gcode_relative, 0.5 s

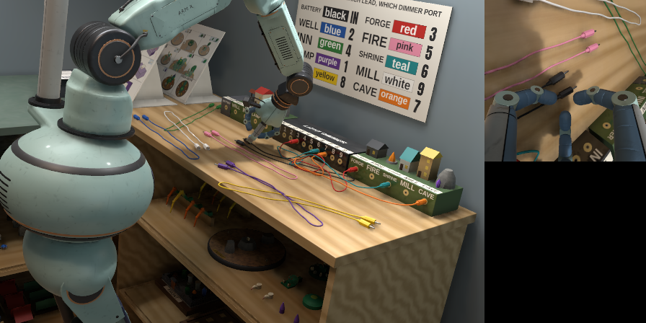R 515 165 31, -14 55 -82, 73 62 29, 27, tips 0 -22 133, 18 11 133, -19 11 132. Base. Camera -437 -1158 539, 54 77 -34, 84 -54 11

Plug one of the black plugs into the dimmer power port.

G91 G1 X3.9 Y21.5 Z-18.0 A-0.1 B0.1 C6.3 S27.0
